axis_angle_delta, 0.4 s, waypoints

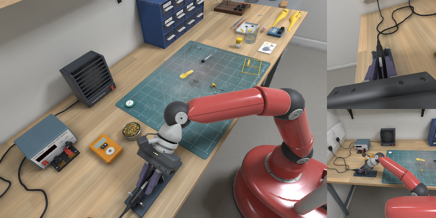R 400 560 45, 0 78 -62, 100 1 0, 23. Camera 193 639 587, 47 -46 -75, -78 -62 -11

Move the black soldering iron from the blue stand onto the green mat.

position: 0.0 0.1 1.0; rotation: 0.54 -0.84 0.09 0.1; gripper: 0.0
